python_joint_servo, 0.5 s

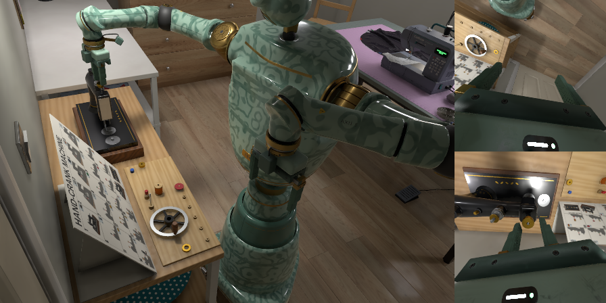R joints 54 86 -41 94 128 -119 43, 391 -548 305, 2 1 -100, -6 100 1, 37. L joints 138 63 -115 131 146 -107 98, 338 258 381, 0 0 -100, 0 100 0, 110. Torso joints 366. Base. Camera 802 599 940, -53 -57 -63, -77 64 7
right.servo_j([0.945, 1.509, -0.718, 1.638, 2.243, -2.069, 0.746])
right.gripper.move(0.037)
left.servo_j([2.403, 1.091, -2.005, 2.295, 2.548, -1.860, 1.715])
left.gripper.move(0.110)
torso.move(0.366)
base.move(0.000, 0.000, 0.000)

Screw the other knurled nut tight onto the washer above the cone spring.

right.servo_j([0.982, 1.440, -0.736, 1.924, 2.280, -2.126, 1.208])
left.servo_j([2.403, 1.090, -2.004, 2.295, 2.548, -1.859, 1.715])
